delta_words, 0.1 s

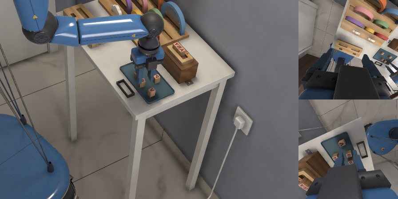R 92 1178 1121, 0 100 0, -93 0 -37, 30. L -80 988 1487, 0 100 0, 73 0 -68, 94. Base. Camera 1243, 7 75 66, 100 -9 0

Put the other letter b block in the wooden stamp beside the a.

R left 2 down 5 away 4 tipaway 0 open 1 L right 0 B500500500
